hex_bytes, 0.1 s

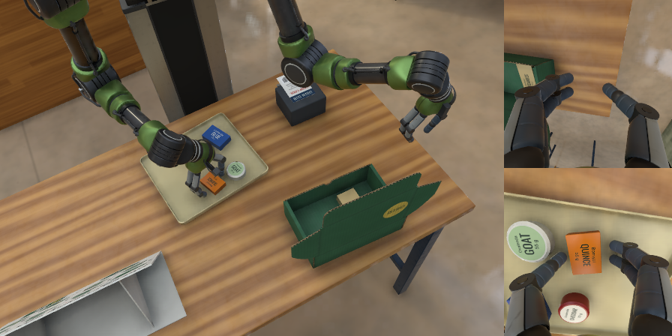R -232 1119 667, 8 99 -9, -69 0 -73, 63, tips 0 -40 145, 12 39 147, -12 39 147. L 333 1000 715, -16 98 -6, 91 17 38, 42, tips 0 31 146, 12 -29 147, -12 -29 147. Base. Camera 1141, -9 84 53, 99 10 0

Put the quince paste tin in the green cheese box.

80080080080080080093E8008218008007DE8008007E27FE800800800800800800AA3800800800800800800800800800800800800
